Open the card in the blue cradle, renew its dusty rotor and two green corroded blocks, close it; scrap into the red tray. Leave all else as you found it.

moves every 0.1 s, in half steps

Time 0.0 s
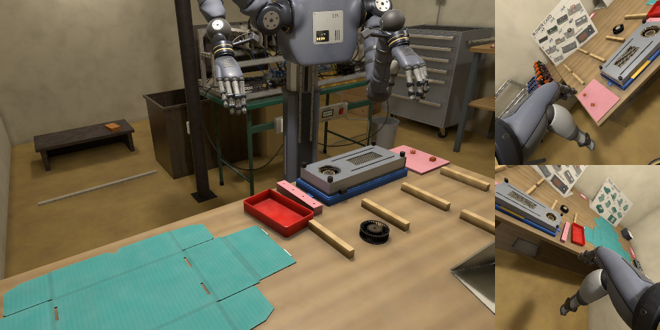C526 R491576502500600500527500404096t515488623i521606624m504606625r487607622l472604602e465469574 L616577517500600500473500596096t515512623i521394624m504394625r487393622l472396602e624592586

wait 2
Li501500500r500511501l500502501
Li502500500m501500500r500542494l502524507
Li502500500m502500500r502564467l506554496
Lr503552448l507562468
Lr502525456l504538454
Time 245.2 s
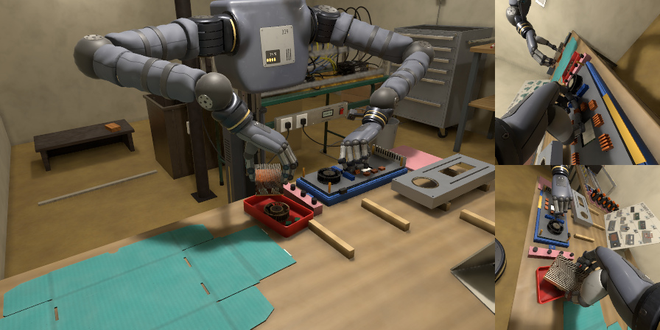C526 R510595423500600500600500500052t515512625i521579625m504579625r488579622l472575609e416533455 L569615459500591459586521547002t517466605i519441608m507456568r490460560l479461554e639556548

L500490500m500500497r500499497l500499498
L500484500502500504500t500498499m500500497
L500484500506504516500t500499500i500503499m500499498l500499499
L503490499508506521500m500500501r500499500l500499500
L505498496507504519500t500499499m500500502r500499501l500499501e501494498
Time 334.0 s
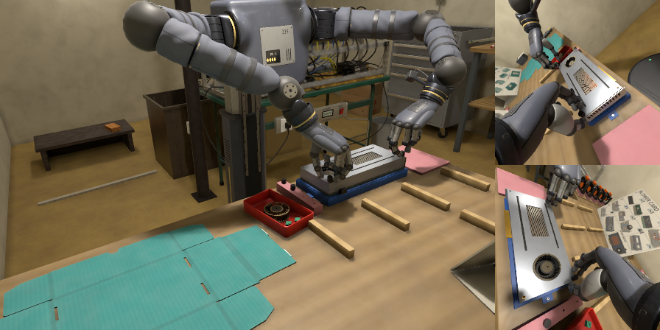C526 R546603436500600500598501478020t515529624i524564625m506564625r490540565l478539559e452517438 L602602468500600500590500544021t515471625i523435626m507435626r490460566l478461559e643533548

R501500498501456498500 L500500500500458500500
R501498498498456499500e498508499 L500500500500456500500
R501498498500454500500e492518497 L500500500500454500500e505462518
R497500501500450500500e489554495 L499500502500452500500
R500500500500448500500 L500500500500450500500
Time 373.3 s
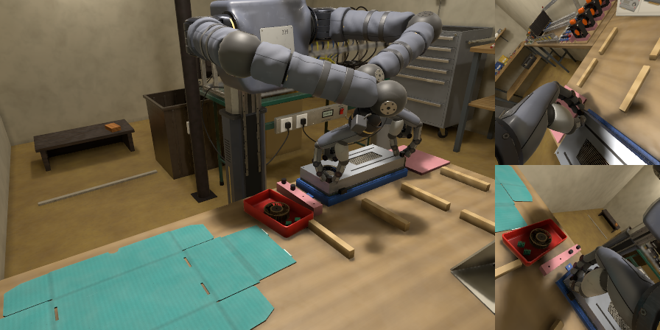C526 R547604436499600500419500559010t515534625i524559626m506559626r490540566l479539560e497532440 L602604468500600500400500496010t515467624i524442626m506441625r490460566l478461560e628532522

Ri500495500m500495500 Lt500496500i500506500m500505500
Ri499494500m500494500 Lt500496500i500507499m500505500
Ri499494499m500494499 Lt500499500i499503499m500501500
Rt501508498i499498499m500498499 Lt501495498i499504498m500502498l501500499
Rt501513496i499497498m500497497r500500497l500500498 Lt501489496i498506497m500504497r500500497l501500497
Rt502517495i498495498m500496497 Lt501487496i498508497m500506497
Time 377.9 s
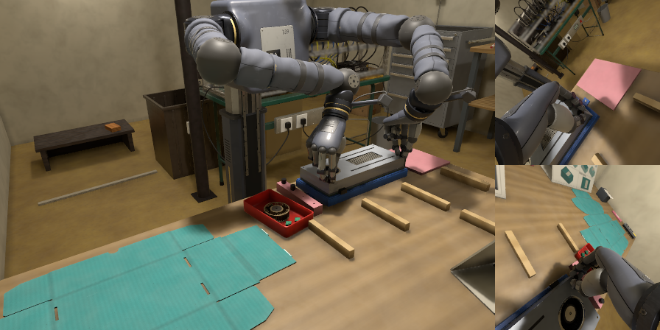C526 R547604436501600499447500415002t513537624i524553625m506555625r489543556l478542551e486535436 L602604468499600500511500401003t516464624i524445626m506447625r490457556l478458551e620534514

R494500501t502505499i499498499m500498499 Lt499496499i500502499m500501500
Rt499500500i500501500m500501500 Lt500501500i500499500m500499500
Rt499498500i500502500m500502500 Lt500502500i499498500m500498500
Rt500497500i500503500m500503500 Lt500503500i500497500m500496500
Rt500496500i500504500m500504500 Lt500504500i500496500m500495500
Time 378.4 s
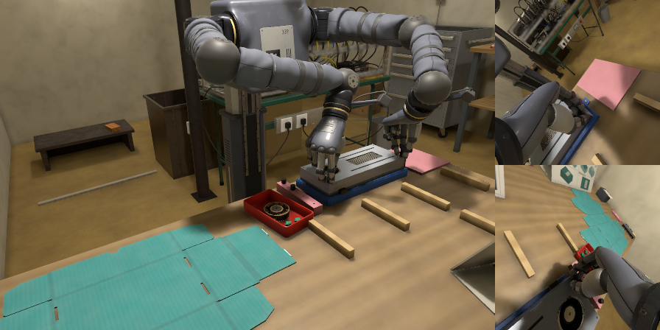C526 R547604436500600499447500415008t513534625i524557626m505558625r489543556l478542551e486535436 L601604468499600500511500401009t517467624i524443626m506444625r490457556l478458551e620534514

Rt501493500i500508500m500507500r500498504l501499503 Lt499506500i500491500m500492501r500502504l500501503
Rt502496500i500509499r500499503l500499503 Lt499504500i500493500r500501503
Ri500505500m501504500r500498507l501498506 Lt499501500m501495500r500502507l501502506
Rl500499503 Lt499499500i500499500r500500504
Rr500500504l500500503 Lr500500504l500500503
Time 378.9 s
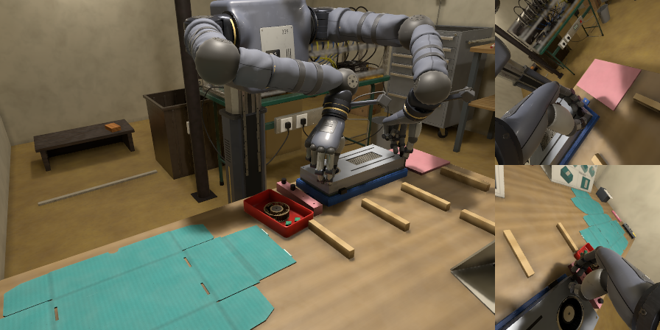C526 R546604436500600500447500415020t515529625i524565626m506564625r490541563l478540556e485535436 L602604468500600500511500401020t516471624i524435626m506436625r490459562l479461557e620534514

Rr500500502l500500502 Lr500500502l500500502e502512501
Rr500500502e500494500 Lr500500502l500500502e504524505
Le505534508
Rr500500502l501500501 Lr500501501e501538506
R500498500 L500500500r500501501e500530504
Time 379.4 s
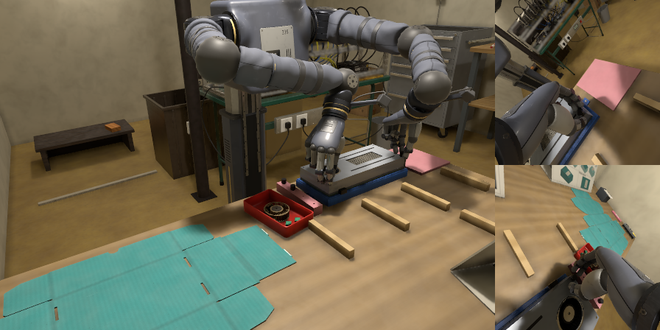C526 R546604436500600500447500415020t515529625i524565626m506564625r490541566l478540558e486534436 L602604468500600500511500401020t515471624i524435626m507436625r490459565l479460559e620541515

R500492500e498490499 L500492500
R498482499500498500500l500499501e501472498 L497482501500498500500r500500501
R491464499500490500500e485454498 L489464498500490500500e503476499
R479454496500476500500e458452495 L477456492500478500500e498472496
R451468488501450498500e413460492 L447468483500452500500e491490492
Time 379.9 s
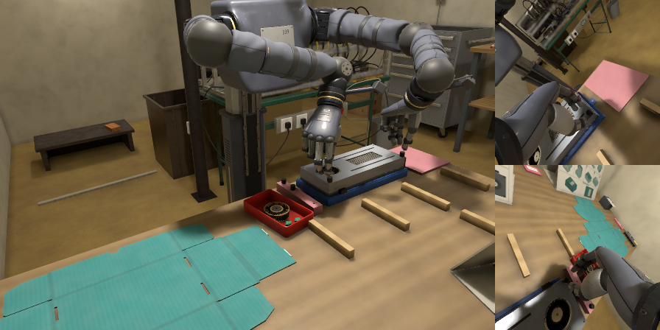C526 R543596435500600500459500409020t515529625i524565626m506564625r490541566l478539560e482526436 L598596467500600500523500403020t515471624i524435626m507436625r490459566l479460559e621538515

R428488483503428499500e367478496 L421488476500428500500e488512490
R420496480500418500500l501500500e340492510 L409498471500416500500e494518498
R420496480500416500500 L408500470500414500500e501516503
R423496484500416500500 L411500472500414500500e506516509
R425494483500418500500 L415500474499416502500e514514516
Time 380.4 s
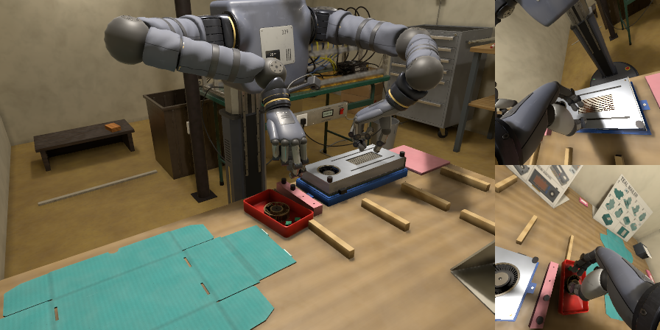C526 R522595430500600500534501406020t515529625i524565626m506564625r490541566l479539560e441523441 L574596458501600501585500447020t515471624i524435626m507436625r490459566l479460559e619542514

R430496484500424500500 L421500476499422502500e513512513
R434498484501428498500 L427500477499430502500e513506513
R440498486501434498500 L431500478499434502500
R448498486500440500500 L435500480497436501500
R451498488500444500500 L436500481497438501500
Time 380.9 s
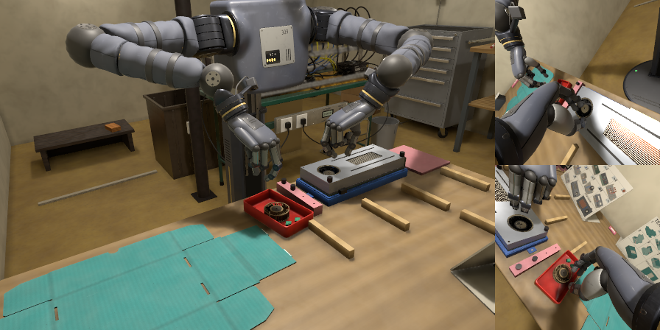C526 R505594425499600501582501443020t515529625i524565626m506564625r490541566l479539560e412527459 L555595452500600501600500509020t515471624i524435626m507436625r490459566l479460559e621543517

R454496487498448499500 L436500478497436501500
R455498488498452499500 L430500477497432501500e489464484
R461498490500458500500 L427500477498430499500e477456473
R471498493500466500500 L427500477499432502500e469482474
R479498496500474500500 L428502478497434501500e461518473
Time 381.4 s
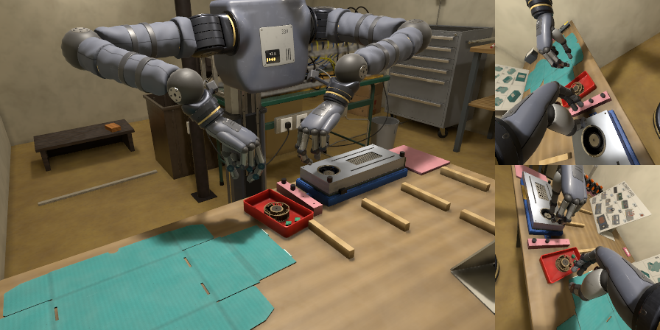C526 R495594423500600500598500478020t515529625i524565626m506564625r490541566l479539560e405529466 L536595446500600501576500566020t515471624i524435626m507436625r490459566l479460559e617537512

R488500497500484500500 L436514481498438499500e453530470
L444530484498446499500e447528468
L463542488497464501500e461526480
L484548495
L498542499
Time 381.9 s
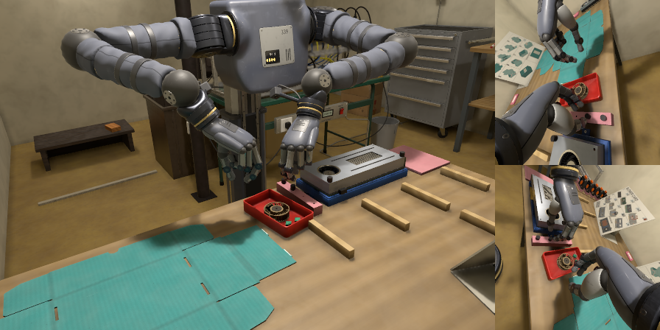C526 R494594422500600500598500483020t515529625i524565626m506564625r490541566l479539560e405529466 L525604443500600500550500587020t515471624i524435626m507436625r490459566l479460559e606544506

L502532501500500500500
L502516501
L500506500
hold
hold
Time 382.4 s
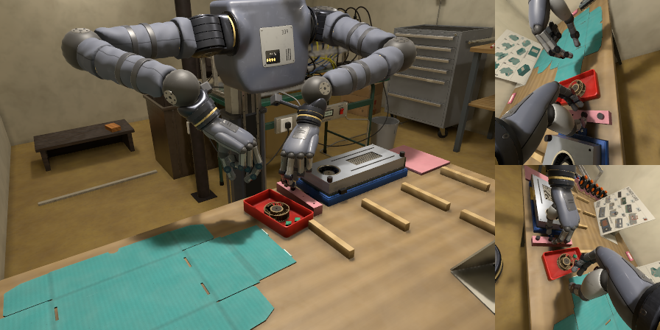C526 R494594422500600500598500483020t515529625i524565626m506564625r490541566l479539560e405529466 L526608443500600500550500587020t515471624i524435626m507436625r490459566l479460559e606547506

hold
hold
L501508503
L501518503
L502520501
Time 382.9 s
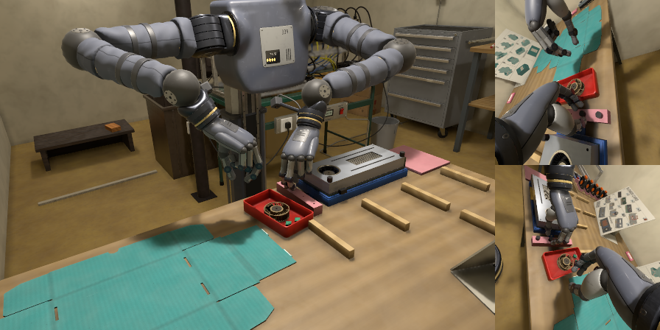C526 R494594422500600500598500483020t515529625i524565626m506564625r490541566l479539560e405529466 L526611443500600500550500587020t515471624i524435626m507436625r490459566l479460559e606548506

L502516501
L499510502
hold
L500500500
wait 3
Lt500495500i500507499m500504500
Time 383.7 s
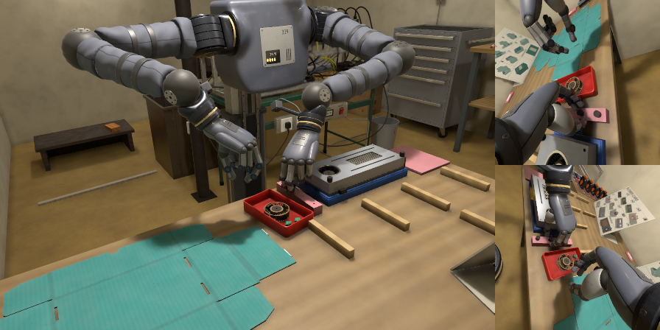C526 R494594422500600500598500483020t515529625i524565626m506564625r490541566l479539560e405529466 L526613443500600500550500587020t515471624i524435626m507436625r490459566l479460559e606550507

hold
Li500506500m500504500
Li500504500m500504500
Lt500501500i500504500m500504500
Li500506500m500504500
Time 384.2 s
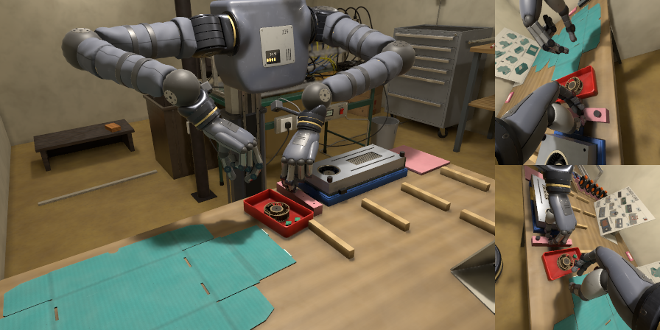C526 R494594422500600500598500483020t515529625i524565626m506564625r490541566l479539560e405529466 L526612443500600500550500587010t515467625i524442626m507441625r490459566l479460559e606550507

Li499500500m500505500
Lm500505500
Li499499499m500502500
Lt500494499i499506499m500501499
Lt501489497i499508498m499503498r500500497l500500498
